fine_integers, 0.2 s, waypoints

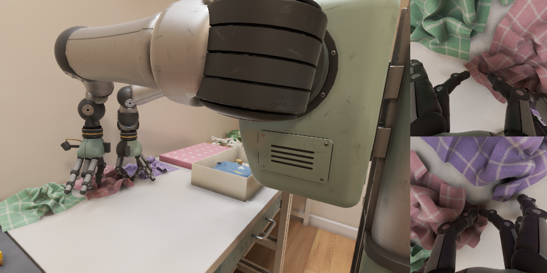R 660 -73 19, -1 -3 -100, -69 -72 2, 0, tips 0 -10 145, 23 77 145, 0 7 147, -23 84 143. L 654 73 46, -3 3 -100, 52 -86 -4, 32, tips 0 25 145, 23 -100 131, 0 -24 147, -23 -103 129. Base. Camera -17 461 352, 54 -82 -19, -83 -55 5
66043,-7298,1862,28909,-11632,61,0,0,-1026,14501,2303,7718,14513,0,702,14715,-2303,8366,14330,65417,7342,4631,-29917,-8320,309,3169,0,2547,14507,2303,-10047,13112,0,-2392,14711,-2303,-10293,12893,0,0,0

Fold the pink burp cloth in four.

65922,-7411,1468,28731,-11780,22,0,0,623,13737,2303,7770,14501,0,-1787,13340,-2303,8905,13942,65429,7323,4105,-30222,-6743,357,3181,0,2527,14509,2303,-10380,12783,0,-2454,14725,-2303,-10240,12861,-4,16,-5
